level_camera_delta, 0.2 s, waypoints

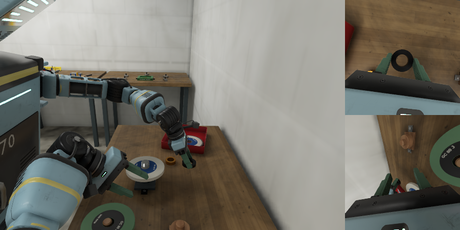R -90 406 485, 72 65 24, -61 76 -21, 59. L 83 497 745, 43 90 -3, -7 0 -100, 56. Camera 572, 1 37 93, 100 -3 0

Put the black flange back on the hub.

R500500500 L493461498500501500490
